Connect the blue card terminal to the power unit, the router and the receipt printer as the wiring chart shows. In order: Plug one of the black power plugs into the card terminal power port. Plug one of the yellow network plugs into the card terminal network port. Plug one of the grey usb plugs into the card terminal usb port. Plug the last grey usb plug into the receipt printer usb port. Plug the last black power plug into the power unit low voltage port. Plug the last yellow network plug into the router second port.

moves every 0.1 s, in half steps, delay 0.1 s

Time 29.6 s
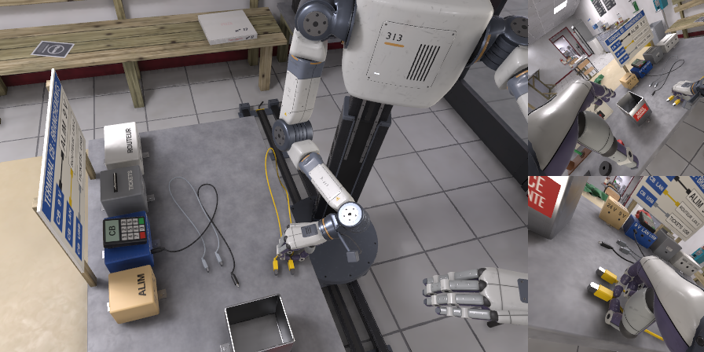C551 R530739371468594489406467493000t518535605i519551608m507544572r490540564l479539558e533699453 L589650310470594517593533484096t515512623i521394624m504394625r487393622l472396602e660634364

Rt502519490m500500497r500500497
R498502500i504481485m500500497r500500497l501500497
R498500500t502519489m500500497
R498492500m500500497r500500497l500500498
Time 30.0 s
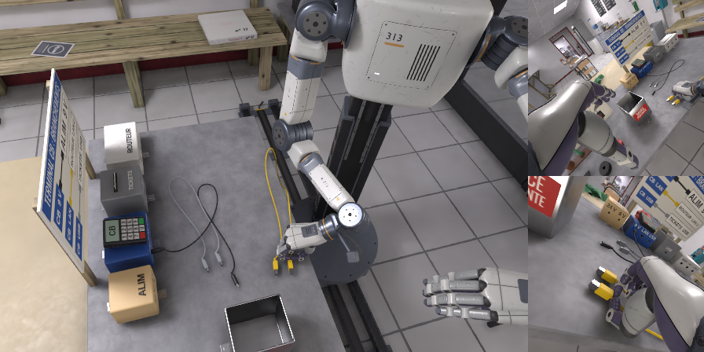C551 R529739371468594489406467493000t518535606i519551609m507544569r491540561l480539555e533699453 L589650310470594517593533484096t515512623i521394624m504394625r487393622l472396602e660634364

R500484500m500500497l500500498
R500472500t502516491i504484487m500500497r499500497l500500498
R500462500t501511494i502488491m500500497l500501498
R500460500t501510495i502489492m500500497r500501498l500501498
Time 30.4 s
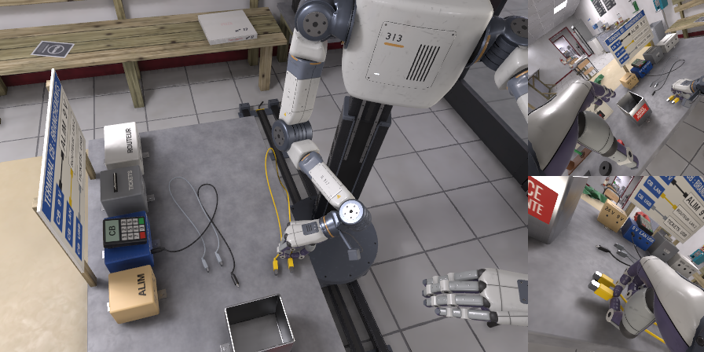C551 R529734371468594489406467493000t517535606i519550609m507544565r490540558l479540553e533699453 L589650310470594517593533484096t515512623i521394624m504394625r487393622l472396602e660634364

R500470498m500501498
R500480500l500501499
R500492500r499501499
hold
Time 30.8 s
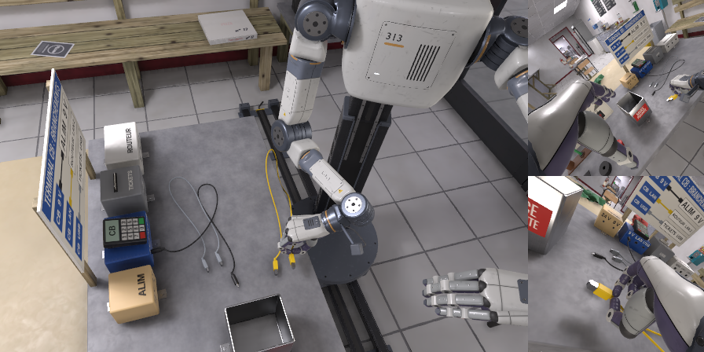C551 R529729371468594489406467493000t517535606i520550609m507545563r490541557l478541551e532699453 L589650310470594517593533484096t515512623i521394624m504394625r487393622l472396602e660634364

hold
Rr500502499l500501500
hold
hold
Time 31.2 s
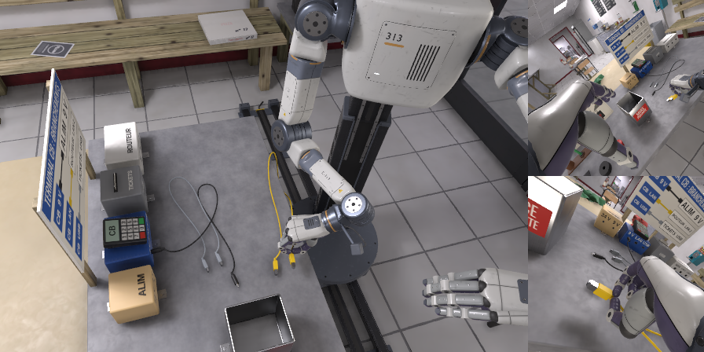C551 R529729371467594489406467493000t517535606i520550609m507545563r490543556l478542551e532699453 L589650310470594517593533484096t515512623i521394624m504394625r487393622l472396602e660634364

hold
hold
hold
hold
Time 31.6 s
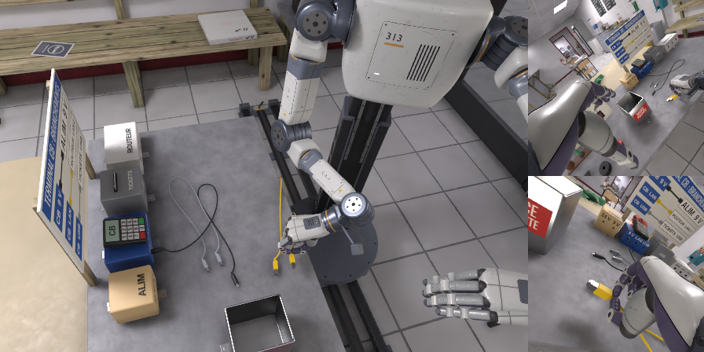C551 R529729371467594489406467493000t517535606i520550609m507545563r490543556l478542551e532699453 L589650310470594517593533484096t515512623i521394624m504394625r487393622l472396602e660634364

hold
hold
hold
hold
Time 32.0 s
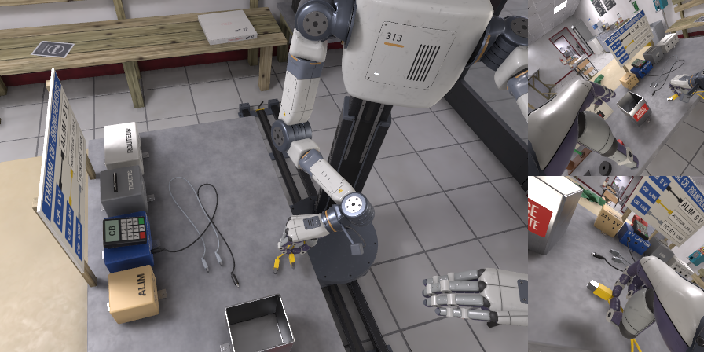C551 R529729371468594489406467493000t517535606i520550609m507545563r490543556l478542551e532699453 L589650310470594517593533484096t515512623i521394624m504394625r487393622l472396602e660634364

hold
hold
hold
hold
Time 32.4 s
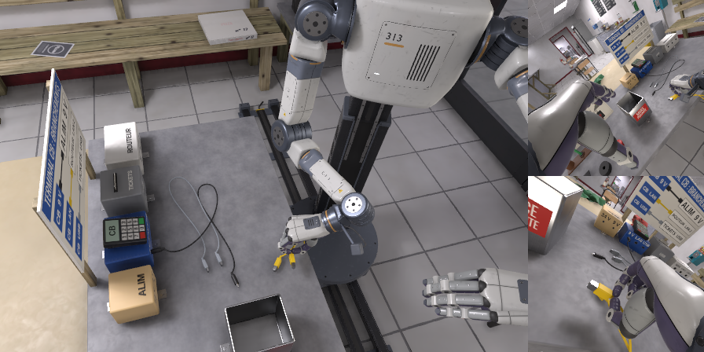C551 R529729371468594489406467493000t518535606i520550609m507545563r490543556l478542551e532699453 L589650310470594517593533484096t515512623i521394624m504394625r487393622l472396602e660634364

hold
hold
hold
hold
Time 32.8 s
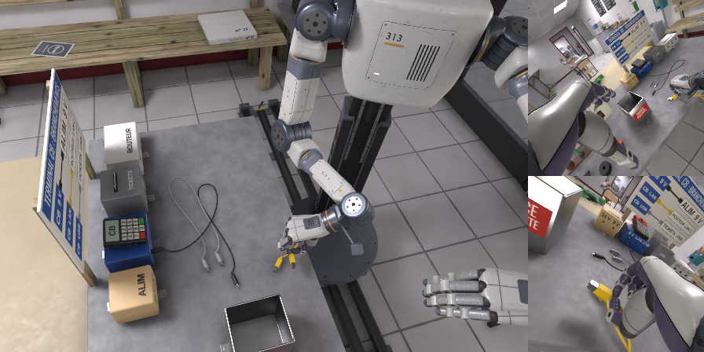C551 R529729371468594489406467493000t518535606i520550609m507545563r490543556l478542551e532699453 L589650310470594517593533484096t515512623i521394624m504394625r487393622l472396602e660634364

hold
hold
hold
hold
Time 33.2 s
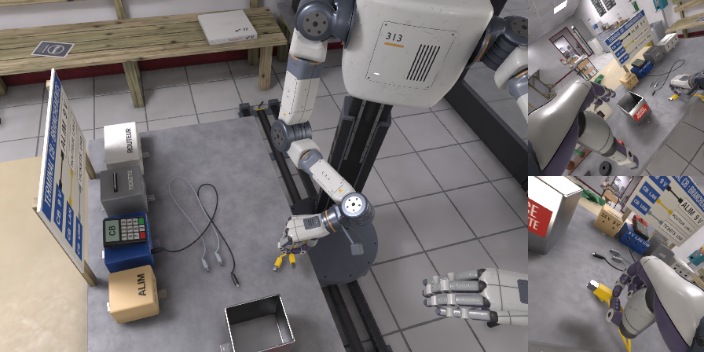C551 R529729371468594489406467493000t518535606i520550609m507545563r490543556l478542551e532699453 L589650310470594517593533484096t515512623i521394624m504394625r487393622l472396602e660634364

hold
hold
R489492502497504493500
R479482504491510484500e486500507
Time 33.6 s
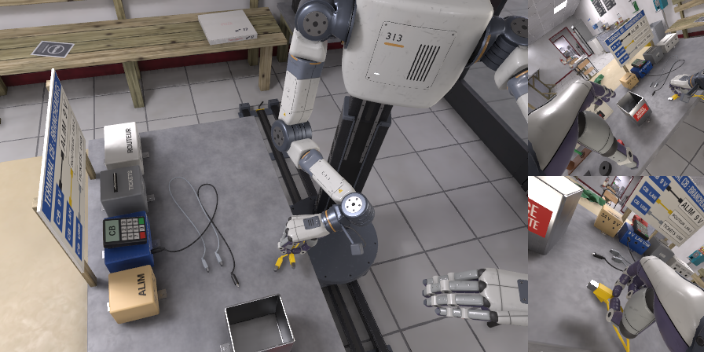C551 R529729371469594488405468494000t517535606i520550609m507545563r490543556l478542551e532699453 L589650310470594517593533484096t515512623i521394624m504394625r487393622l472396602e660634364

R460472508485518473500
R442464513480526466500
R425462518476530458500
R419466519474532456500
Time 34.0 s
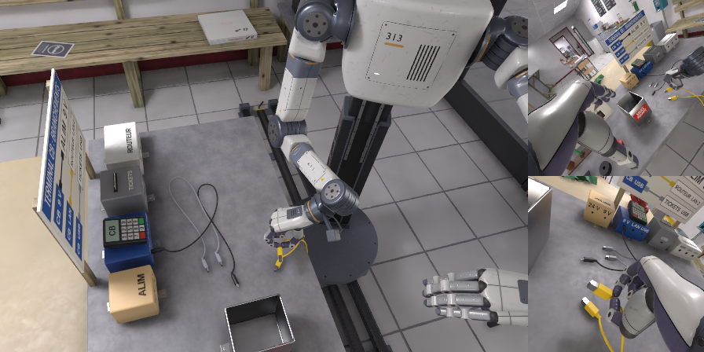C551 R518722373490597478401493514000t517535606i520550609m507545563r490543556l478542551e529699458 L589650310470594517593533484096t515512623i521394624m504394625r487393622l472396602e660634364

R410472521474532456500e486500530
R406478524474534456500e480500527
R401486525474532456500e457494530
R399492525474532456500e438490533
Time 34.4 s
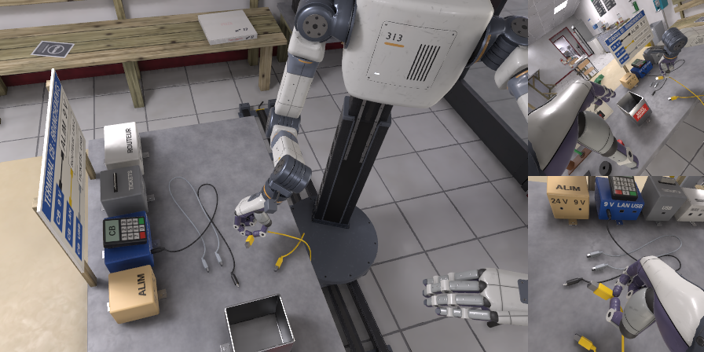C551 R499717377514590460411529534000t517535606i520550609m507545563r490543556l478542551e524699464 L589650310470594517593533484096t515512623i521394624m504394625r487393622l472396602e660634364

R397498525474532456500t501512494i502487491e453490530
R400506523472532456500t501511494i502488491e482496517
R404512524472534454500t502513493i503487490e499500506
R408518521472534454500t502515492i503485488
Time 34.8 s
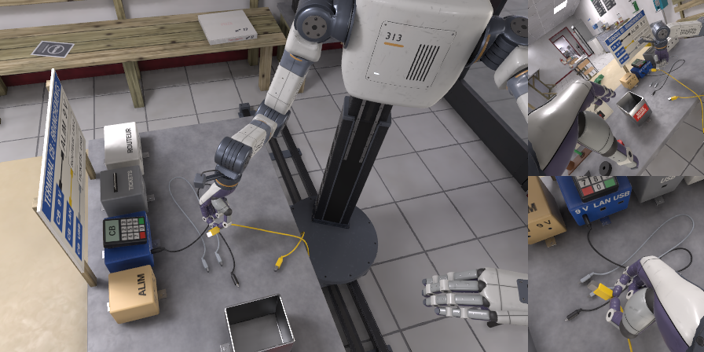C551 R479718382529573438436563544000t517535607i519550609m507545563r490543556l478542551e518698468 L589650310470594517593533484096t515512623i521394624m504394625r487393622l472396602e660634364

R413526517472532456500t502517491i504484487
R421534517474532456500t502518489i504482485
R428540512474532456500t503520487i505481483
R437546508476530458500
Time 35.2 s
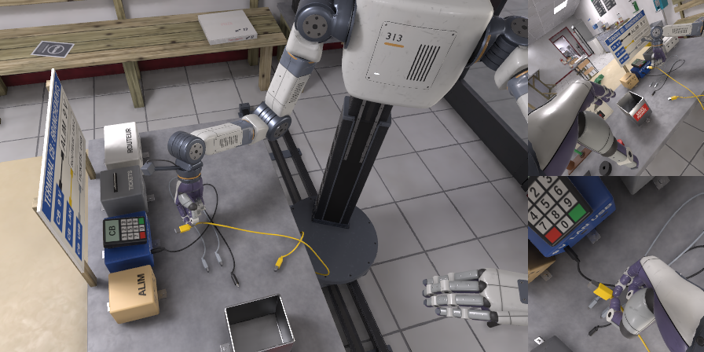C551 R462723384532548418471587540000t517535607i519550609m507545563r490543556l478542551e517697464 L589650310470594517593533484096t515512623i521394624m504394625r487393622l472396602e660634364

R448546504478526465500
R459540500485520475500
R472528498493512486500
R484514499497506493500
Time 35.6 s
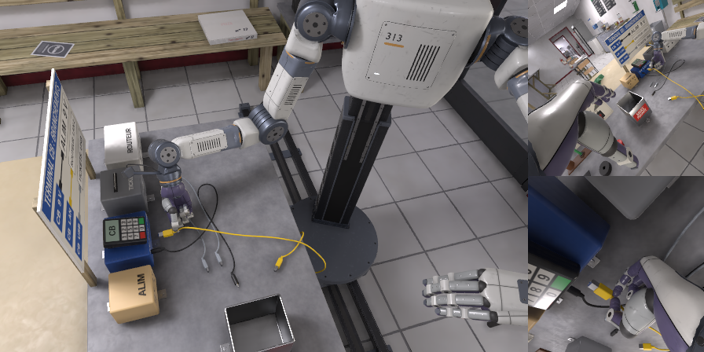C551 R452731384528532409495595531000t517535607i519550609m507545563r490543556l478542551e514696459 L589650310470594517593533484096t515512623i521394624m504394625r487393622l472396602e660634364

R492504500t503518489i505482485
R498502500t502514492i504485488m500501499l500500499
Rt501510495i502489492
hold
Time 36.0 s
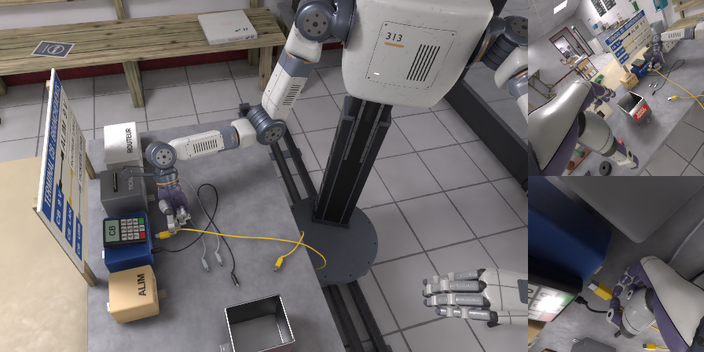C551 R451732384527531409496595531000t517535607i519550609m507546562r490543556l478542550e513696459 L589650310470594517593533484096t515512623i521394624m504394625r487393622l472396602e660634364

hold
hold
hold
hold
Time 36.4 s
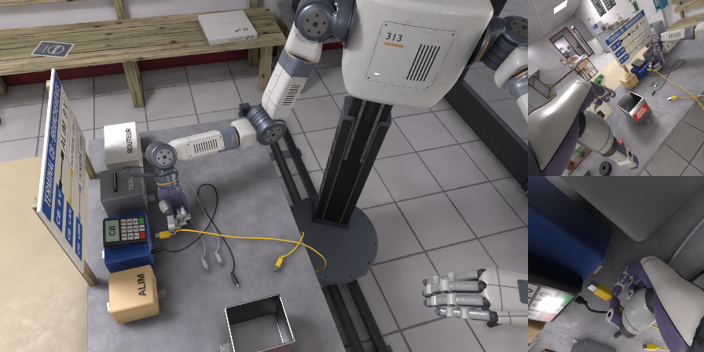C551 R451732384527531409496595531000t518535607i520550609m507546562r490543555l478542550e513696459 L589650310470594517593533484096t515512623i521394624m504394625r487393622l472396602e660634364

hold
hold
hold
hold
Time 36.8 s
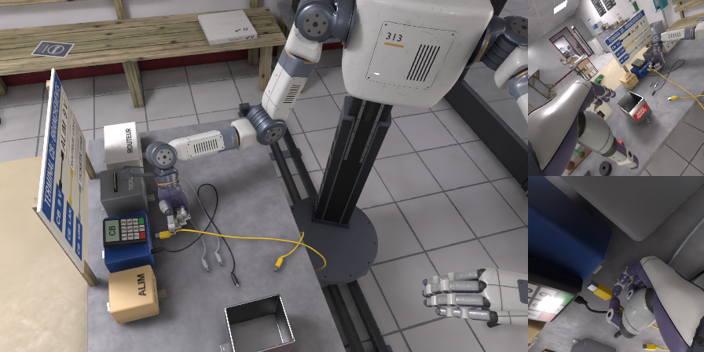C551 R451732384527531409496595531000t518535607i520550609m507546562r490543555l478542550e513696459 L589650310470594517593533484096t515512623i521394624m504394625r487393622l472396602e660634364

hold
hold
hold
hold
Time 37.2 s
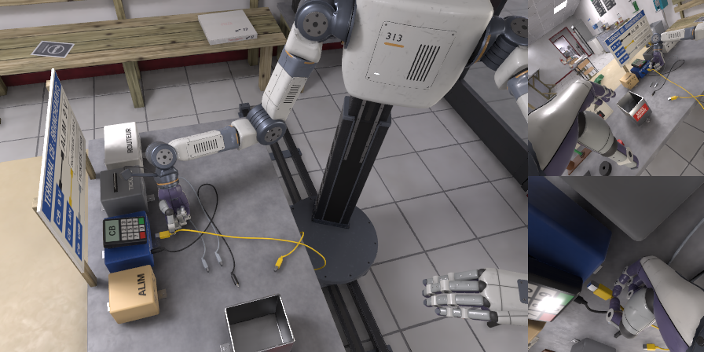C551 R451732384527531409496595531000t518535607i520550609m507546562r490543555l478542550e513696459 L589650310470594517593533484096t515512623i521394624m504394625r487393622l472396602e660634364

R494498499500498500500
R490498498
R488498498500496500500
R490500498
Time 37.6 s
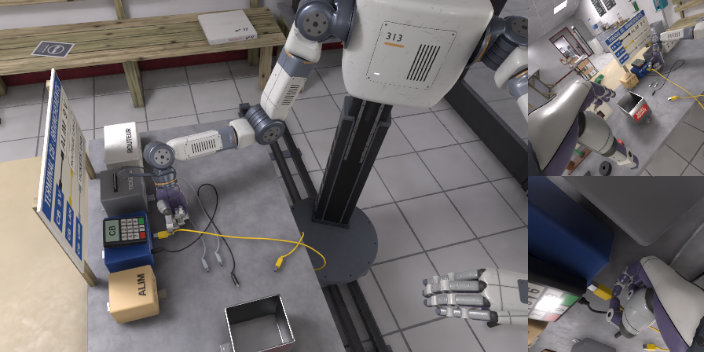C551 R450732384529531409495595531000t518535607i520550609m507546562r490543555l478542550e511695458 L589650310470594517593533484096t515512623i521394624m504394625r487393622l472396602e660634364

R488498498
R490498498
R490500498
R490500498
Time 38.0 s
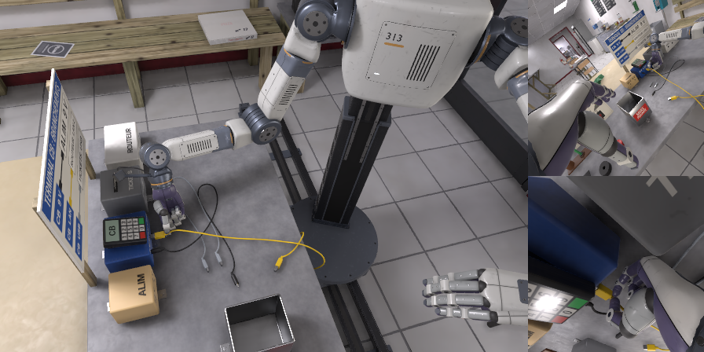C551 R448731383529531410495595531000t518535607i520550609m507546562r490543555l478542550e509694457 L589650310470594517593533484096t515512623i521394624m504394625r487393622l472396602e660634364

hold
Rt501512494i502487490m500499501l501500501
Rt502514492i503486488
Rt502516491i503484487
Rt502518490i504483486
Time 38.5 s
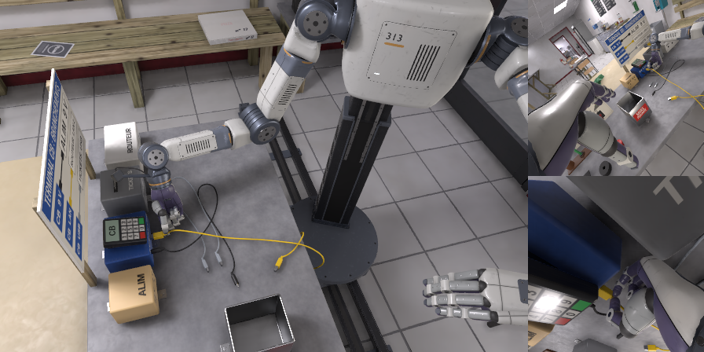C551 R447731383529531410495595531000t517535607i519550609m507545563r490543556l478542551e509694457 L589650310470594517593533484096t515512623i521394624m504394625r487393622l472396602e660634364

R494500499t503519488i505481484
R488500498t503520487i505480483
R484500497
R484498497
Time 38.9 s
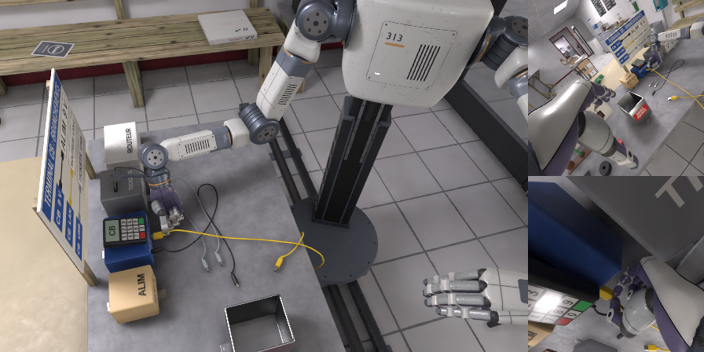C551 R446731383529531410495595531000t517535607i519550609m507545563r490543556l478542551e507693457 L590650310470594517593533484096t515512623i521394624m504394625r487393622l472396602e660634364

R484498497
R480498496
R478498496
R476498495
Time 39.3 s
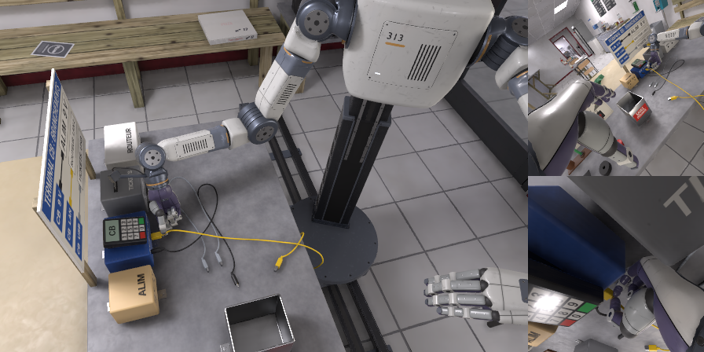C551 R445731383530531410496595531000t516536607i519551610m507545563r490543556l478542551e506693456 L590650310470594517593533484096t515512623i521394624m504394625r487393622l472396602e660634364

R474498495
hold
hold
R482496497
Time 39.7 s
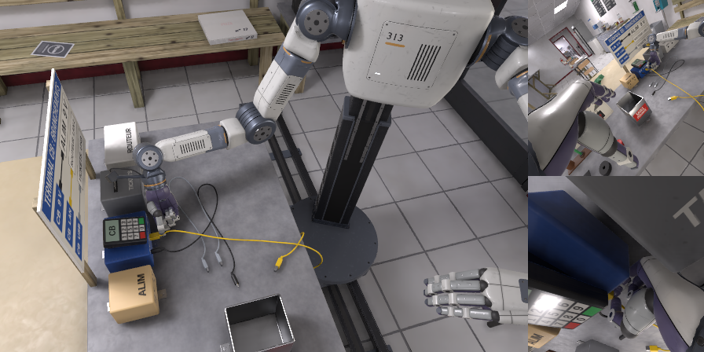C551 R444731382530531410496595532000t516536606i519551610m507545563r490543556l478542551e505692456 L590650310470594517593533484096t515512623i521394624m504394625r487393622l472396602e660634364

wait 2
R484498497
R488498498
R496498499
R502498500504500501500i505480482
R504498501508498502500t503515491i503487487m500500502r500499502l500499501
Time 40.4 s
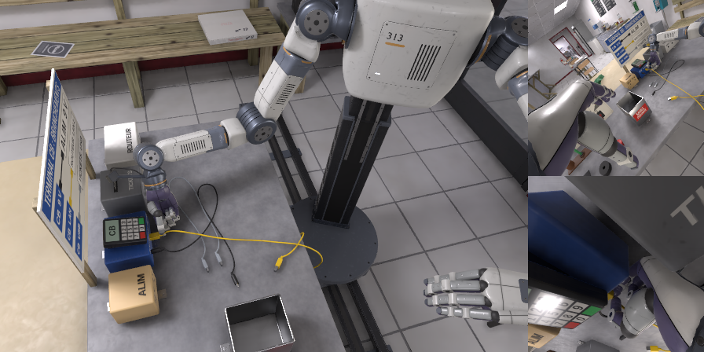C551 R444731382529532410495595532000t516536606i519551610m507545563r490543556l478542551e506693456 L589650310470594517593533484096t515512623i521394624m504394625r487393622l472396602e660634364

R506496501512498502500t502504498i501500495m499500504r500497506l501498505
R508494500516500503500t502496500i499510498m499500508r500498508
R506492501518500503500t501494501i498511499r500498507l500499504
R502488509515498505500t499493501i498511500m500500504
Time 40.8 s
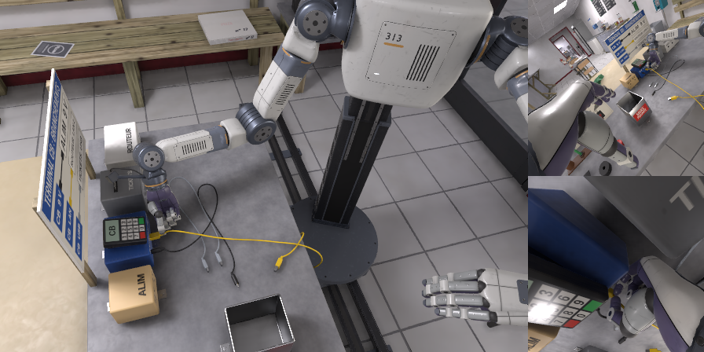C551 R445731382528541413493591541000t518535606i519556607m506544569r490541562l479540555e505693456 L589650310470594517593533484096t515512623i521394624m504394625r487393622l472396602e660634364

R501482516511496506500t500494500i499507500m500500502r500500502l500500502
R504472519509490514500t500497500m500500502r500500502
R509462516510480522500
R519456506510468533500m500500502l500500501
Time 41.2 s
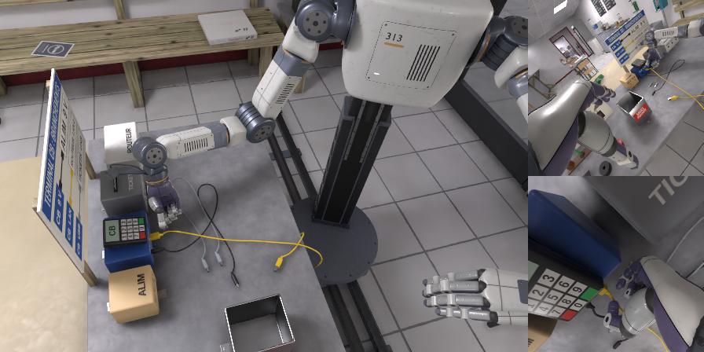C551 R446726386529550419483586548012t518529606i518566607m506544572r490540566l478540558e505693459 L589650310470594517593533484096t515512623i521394624m504394625r487393622l472396602e660634364

R529458496513460539500l500500501e493500535
R537464489515458546500m500499501e493498537
R542472486515456546500m500499501
R548480483513456545500l501499501
